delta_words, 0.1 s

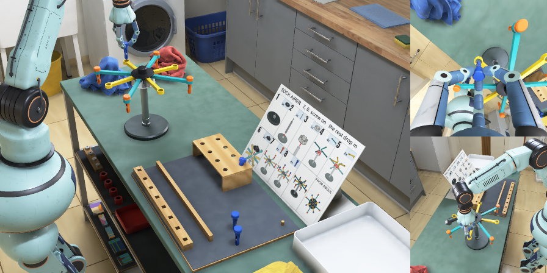R -298 852 1871, 0 100 2, 71 1 -71, 18, tips 0 -18 146, 16 8 146, -14 8 146. Base. Camera 1158, 0 56 83, 100 0 0

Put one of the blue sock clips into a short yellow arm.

R right 1 down 12 close 15t500510496i487491493m512493494 B500500500
